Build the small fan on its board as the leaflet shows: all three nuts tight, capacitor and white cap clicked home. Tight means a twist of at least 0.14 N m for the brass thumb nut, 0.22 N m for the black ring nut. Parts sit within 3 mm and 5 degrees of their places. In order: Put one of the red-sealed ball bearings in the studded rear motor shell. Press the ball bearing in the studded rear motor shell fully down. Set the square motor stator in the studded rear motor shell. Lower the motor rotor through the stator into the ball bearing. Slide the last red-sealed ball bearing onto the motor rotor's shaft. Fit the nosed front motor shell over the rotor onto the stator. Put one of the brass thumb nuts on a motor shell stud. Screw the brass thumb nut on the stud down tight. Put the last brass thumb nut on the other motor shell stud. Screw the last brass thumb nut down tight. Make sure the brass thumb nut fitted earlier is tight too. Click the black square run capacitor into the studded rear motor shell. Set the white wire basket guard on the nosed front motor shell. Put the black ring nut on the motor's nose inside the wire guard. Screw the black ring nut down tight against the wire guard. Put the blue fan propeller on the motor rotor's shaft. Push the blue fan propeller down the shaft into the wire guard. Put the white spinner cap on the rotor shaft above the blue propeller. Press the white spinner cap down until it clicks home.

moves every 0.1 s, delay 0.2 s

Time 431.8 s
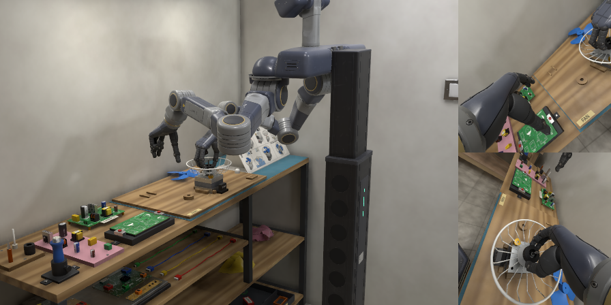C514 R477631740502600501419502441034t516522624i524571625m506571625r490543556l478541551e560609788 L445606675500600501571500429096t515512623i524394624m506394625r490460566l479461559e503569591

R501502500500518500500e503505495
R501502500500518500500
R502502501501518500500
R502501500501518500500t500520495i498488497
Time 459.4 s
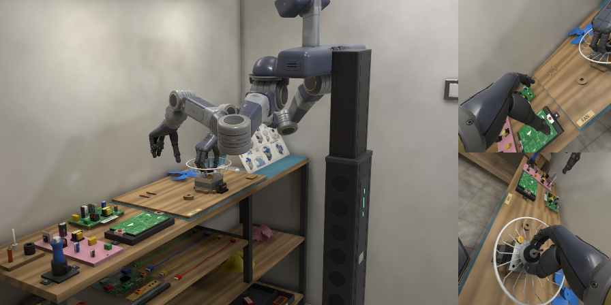C514 R478634740501600501432501427042t515518624i524576625m506575625r491540563l479539557e560601797 L445606675500600501571500429096t515512623i524394624m506394625r490460566l479461559e503569591

R502500500500520500500i499499499m500499499
R503500500500539499500t501512498i499496499m500495499r500500498l500501498
R502499501500547500500t502519495i499492498m500489497r500500497l501500497
R501499501500549500500t503520494i499490498m500488496r500500497l501500497
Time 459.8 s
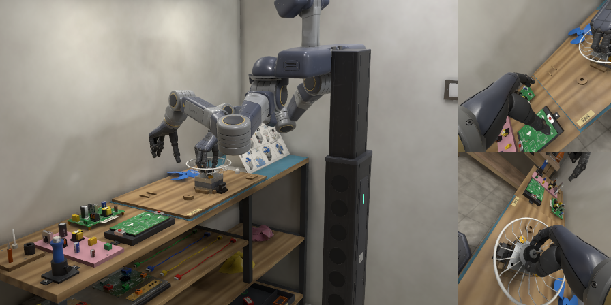C514 R478634739501600500429501430037t515521625i524572625m506574625r490540566l479539559e559598798 L445606675500600501571500429096t515512623i524394624m506394625r490460566l479461559e503569591

R500499500500550500500t502520495i498488498m499486496r500500497l501500497
R500499500500551500500r500500497
R501499501501551500500r500500497l500500498e477509472
R501499501501551500500m500488497r500501497l500500498
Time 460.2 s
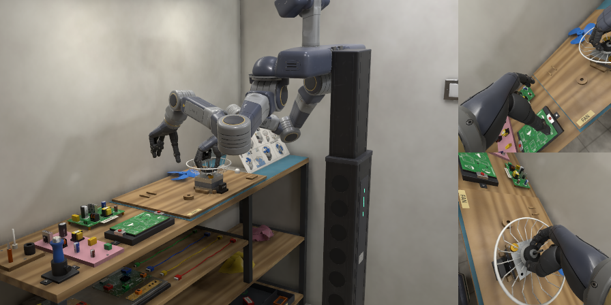C514 R478634739501600499400501507034t515523624i524571625m506573625r490540561l479539555e560609787 L445606675500600501571500429096t515512623i524394624m506394625r490460566l479461559e503569591

R501499501501552500500e466498469
R502499502501551500500t502521494r500501497l500501498
R502499501501536500500
R503498501500515500500
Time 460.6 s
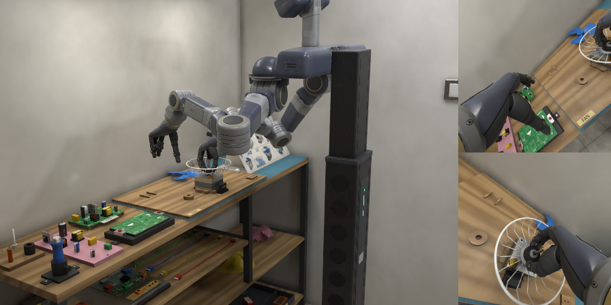C514 R477634739500600499434501575034t513523624i524571625m506572625r490541558l479540553e547609773 L445606675500600501571500429096t515512623i524394624m506394625r490460566l479461559e503569591

Rt507521494r500501499l500501499
hold
R503499502t508518496i498492498m500489497
R503499502500499500500t503508499i499496499m500495499
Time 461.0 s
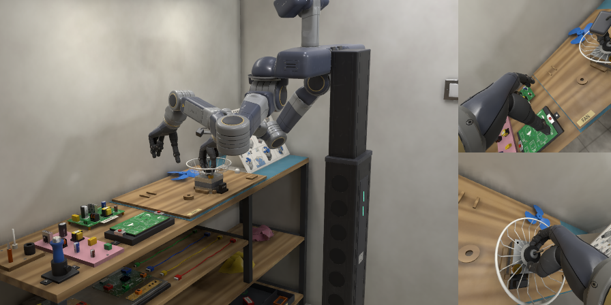C514 R477634739500600500444500583033t511523624i525571625m506573626r490542557l478541551e545609770 L445606676500600501571500429096t515512623i524394624m506394625r490460566l479461559e503569591

R503499502500497500500t499500500i499500500m500501500r500499500l500499501
R502499502500482499500t499498500i500501500m500502500
R502499502500462499500t499498500i500503500m500503500e522502528
R502500501499451500500t499497500i500504500m500504500
